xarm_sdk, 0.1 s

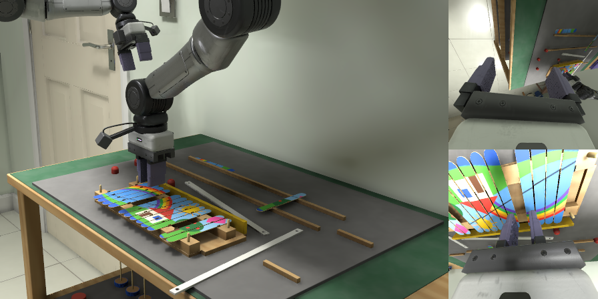R 85 -217 78, 0 0 -100, -28 96 0, 23. L 223 330 235, 10 -38 -92, 22 -89 40, 94. Base. Camera -268 -1322 492, 41 87 -29, 91 -42 1
right.set_servo_cartesian([85.1, -216.7, 77.8, -179.9, 0.2, -164.0])
right.set_gripper_position(210)
left.set_servo_cartesian([222.6, 329.6, 235.4, 156.5, -0.4, 14.2])
left.set_gripper_position(850)
base.move(0.0, 0.0, 0.0)

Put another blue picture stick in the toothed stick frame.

right.set_servo_cartesian([134.6, -229.8, 85.0, -179.8, 0.2, -163.7])
right.set_gripper_position(310)
